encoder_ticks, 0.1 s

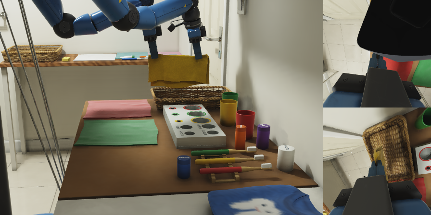R joints -8 38 67 0 -88 47, 705 -127 202, 28 3 -96, -60 -78 -20, 4. L joints -28 25 89 -6 -103 -12, 564 -17 202, 21 0 -98, -61 -79 -13, 6. Torso joints 754. Base. Camera -379 -1379 447, 56 78 -27, 81 -58 0
1955,2476,2808,2044,1047,2580,4,1730,2336,3056,1984,877,1911,6,754,0,0,2048

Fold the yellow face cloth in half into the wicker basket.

1962,2530,2714,2068,1109,2535,3,1734,2381,2992,1975,893,1947,8,754,0,0,2048
